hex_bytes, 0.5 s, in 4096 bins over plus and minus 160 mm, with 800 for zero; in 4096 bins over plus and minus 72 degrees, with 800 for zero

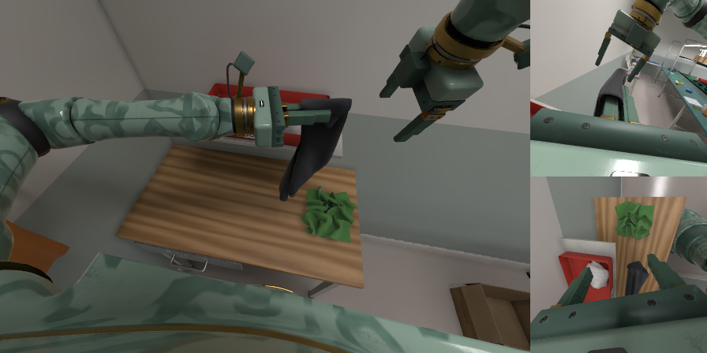R 241 236 314, 0 97 26, 6 26 -96, 90. L 101 226 299, 100 0 6, 6 -1 -100, 4. Base. Head 11 54. Camera 1555, 0 81 58, 100 0 0

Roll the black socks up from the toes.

8008008008008008002E97E481A8007F47ED8D0F20800800800800800
